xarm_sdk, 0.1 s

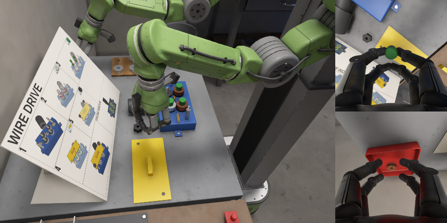R 698 -171 87, 48 -9 -88, 14 99 -2, 33, tips 18 -24 146, 18 25 146, -18 25 147, -18 -25 146. L 463 237 126, 0 0 -100, -56 83 0, 13, tips 19 14 145, 18 -14 145, -18 -5 144, -18 5 144. Base. Camera 498 650 635, -13 -66 -74, -99 13 6
right.set_servo_cartesian([698.2, -171.2, 86.8, -178.6, 28.9, 172.4])
right.set_gripper_position(223)
right.move_thumb(18.4, -24.4, 146.1)
right.move_index(18.4, 24.7, 146.4)
right.move_middle(-18.4, 25.1, 146.6)
right.move_ring(-18.4, -24.6, 146.5)
left.set_servo_cartesian([463.0, 237.2, 126.1, -179.8, 0.0, -145.6])
left.set_gripper_position(85)
left.move_thumb(18.6, 14.4, 144.6)
left.move_index(18.4, -14.2, 144.7)
left.move_middle(-18.4, -4.6, 143.7)
left.move_ring(-18.4, 4.5, 143.7)
base.move(0.0, 0.0, 0.0)

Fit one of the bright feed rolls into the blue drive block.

right.set_servo_cartesian([644.4, -164.3, 83.1, -178.3, 18.7, 174.5])
right.set_gripper_position(226)
right.move_thumb(18.4, -24.6, 146.1)
right.move_index(18.4, 25.0, 146.5)
right.move_middle(-18.4, 25.2, 146.5)
right.move_ring(-18.4, -24.9, 146.5)
left.set_servo_cartesian([463.4, 237.1, 126.0, -179.8, 0.0, -145.6])
left.set_gripper_position(0)
left.move_thumb(18.6, -12.7, 129.6)
left.move_index(19.4, 26.7, 116.8)
left.move_middle(-18.4, 31.3, 115.8)
left.move_ring(-18.4, -31.4, 115.7)
base.move(0.1, 0.1, 0.0)
